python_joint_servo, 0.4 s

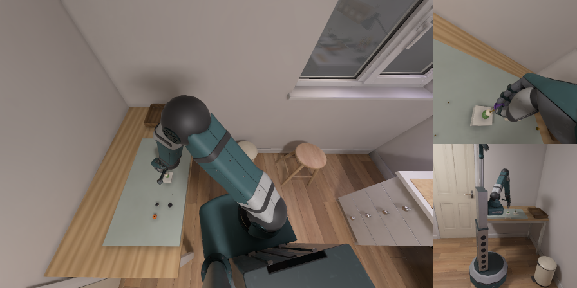R joints -47 38 122 -17 0, 391 383 147, 0 0 -100, 68 73 0, 3, tips 16 38 124, 24 56 125, 7 56 126. Torso joints 751. Base. Camera 10 159 891, 55 -11 -83, -20 -98 0
arm.servo_j([-0.828, 0.670, 2.135, -0.305, 0.004])
arm.gripper.move(0.003)
arm.move_thumb(0.016, 0.038, 0.124)
arm.move_index(0.024, 0.056, 0.125)
arm.move_middle(0.007, 0.056, 0.126)
torso.move(0.751)
base.move(0.000, 0.000, 0.000)

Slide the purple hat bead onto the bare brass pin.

arm.servo_j([-0.828, 0.679, 2.112, -0.296, 0.005])
arm.gripper.move(0.000)
arm.move_thumb(0.016, 0.045, 0.122)
arm.move_index(0.023, 0.052, 0.124)
arm.move_middle(0.006, 0.052, 0.123)
